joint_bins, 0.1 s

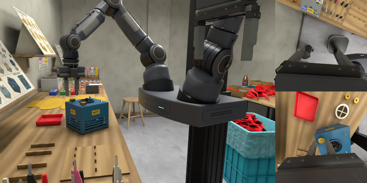R joints -1 37 2 98 -28 50 104, 486 -202 165, 0 0 -100, -99 -13 0, 32. L joints 4 -6 -25 102 -21 75 -24, 299 439 343, 0 0 -100, 0 -100 0, 110. Torso joints 582. Base. Camera 654 744 337, -46 -87 -17, -88 47 2

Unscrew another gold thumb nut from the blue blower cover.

129 131 127 129 127 125 128 74 128 128 128 128 128 128 128 255 128 128 128 128
